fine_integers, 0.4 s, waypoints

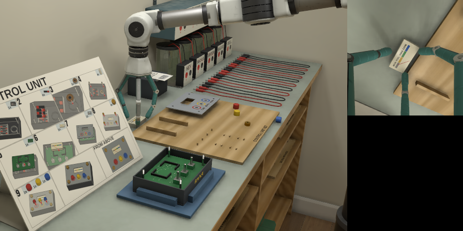R 720 -92 25, 0 0 -100, -100 0 0, 61, tips 0 -37 200, 32 19 199, -32 18 200. Base. Camera 45 1179 616, 37 -85 -37, -91 -41 5
71954,-9228,2495,22160,-22185,-11,6069,0,-3691,19957,3155,1855,19923,-3191,1815,19984,0,0,0

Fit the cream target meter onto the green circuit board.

72398,-9296,1619,22223,-22207,42,5965,0,-3550,19958,3140,1825,19984,-3062,1722,19987,2,8,1
